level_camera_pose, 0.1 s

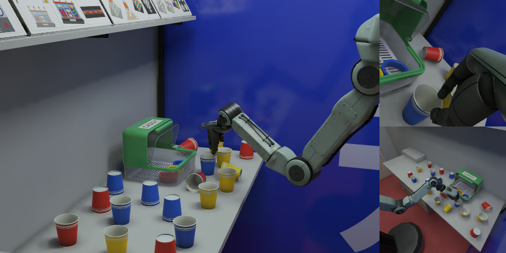R 100 616 1942, -6 97 25, -18 -25 95, 8, tips 20 36 148, 21 75 150, 8 52 89, -13 48 79. Base. Camera 742, 0 26 97, 100 -1 0
R525654735494597525482475595008t500500500i500500500m500500500r500500500 B500500500

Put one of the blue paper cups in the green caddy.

R524656736494597525483474595009t500499500i500502500m500500501r500500501
